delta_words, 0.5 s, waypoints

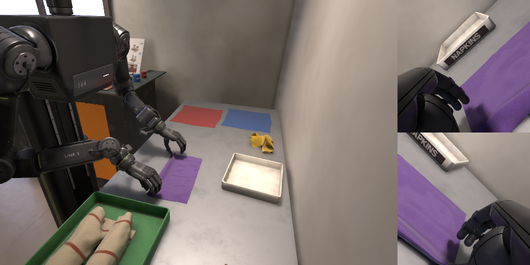R -151 552 600, 23 97 -6, 94 -24 -25, 30, tips 12 18 104, 18 61 105, 4 61 105, -11 61 102, -23 63 91. L -87 552 836, 23 97 -6, -94 24 25, 42, tips 12 -12 104, 17 -67 106, 3 -67 105, -10 -67 102, -23 -69 91. Base. Camera 1383, 1 48 88, 100 -3 0

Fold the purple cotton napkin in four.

R left 14 up 39 near 20 tipaway 1 tipleft 3 open 1t500500500i500500500m500501500r500500500l500500500 L right 7 up 40 near 13 tipaway 2 cw 13 tipleft 3 open 2t500501500i500499500m500499500r500499500l500499500 B500500500
